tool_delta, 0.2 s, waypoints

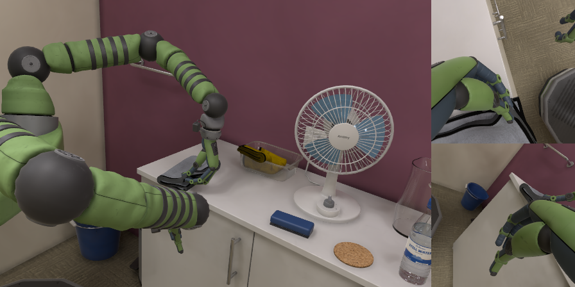R -57 667 893, 6 97 25, -35 -21 91, 30, tips 15 18 147, 23 64 144, 6 63 143. L -51 579 1124, -62 76 19, -67 -64 37, 5, tips 15 -32 147, 23 -50 143, 6 -54 143. Camera 1429, 3 38 93, 100 -7 0

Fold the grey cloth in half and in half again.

R500500500500500500499t500500500i500500500m500499500 L500525491500500500495t501480498i498510496m500507498
